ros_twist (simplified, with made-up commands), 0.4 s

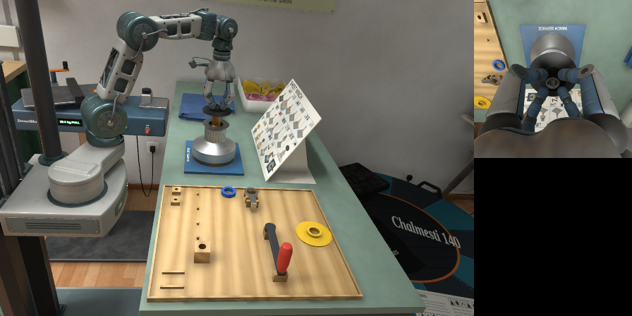R 458 355 1075, 0 0 -100, 70 71 0, 33, tips 0 -26 158, 26 0 158, 0 26 158, -26 0 158. Base. Camera 374 -851 1550, 13 86 -50, 99 -9 10

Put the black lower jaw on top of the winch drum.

twist: {linear: {x: 0.000, y: -0.001, z: -0.061}, angular: {x: 0.00, y: 0.00, z: 0.00}}
gripper: {position: 0.018}
thumb: {thumb_x: 0.000, thumb_y: 0.000, thumb_z: 0.000}
index: {index_x: 0.000, index_y: 0.000, index_z: 0.000}
middle: {middle_x: 0.000, middle_y: 0.000, middle_z: 0.000}
ring: {ring_x: 0.000, ring_y: 0.000, ring_z: 0.000}
cmd_vel: {linear: {x: 0.000, y: 0.000}, angular: {z: 0.000}}
